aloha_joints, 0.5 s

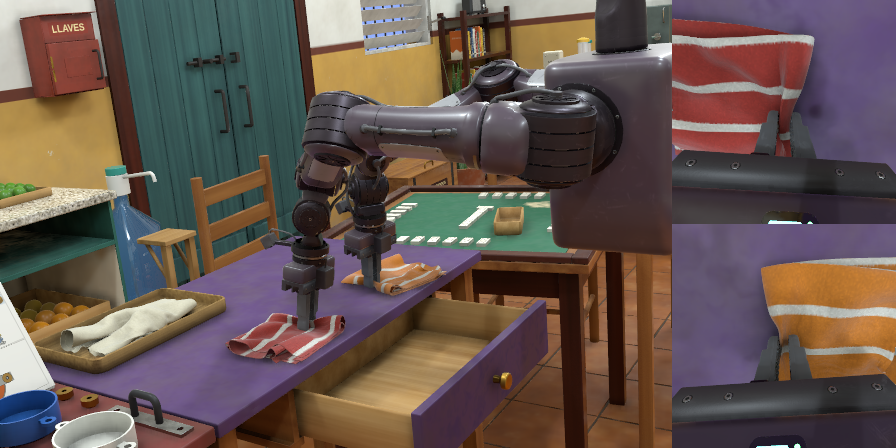R joints 96 12 -119 61 -67 9 -28, 621 -125 818, 13 -8 -99, -18 -98 6, 10. L joints 98 12 -121 67 -65 9 -28, 607 117 816, 14 8 -99, 10 -99 -7, 13. Torso joints 674. Base. Camera -303 1178 1341, 59 -77 -24, -80 -58 -11
[1.702, 0.214, -2.115, 1.167, -1.128, 0.149, -0.483, 0.12, 1.667, 0.208, -2.070, 1.072, -1.168, 0.149, -0.486, 0.09, 0.674, 0.000, 0.000, 0.000]

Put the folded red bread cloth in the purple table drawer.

[1.698, 0.218, -2.117, 1.168, -1.125, 0.146, -0.484, 0.05, 1.662, 0.209, -2.075, 1.066, -1.168, 0.148, -0.487, 0.05, 0.673, 0.000, 0.000, 0.000]
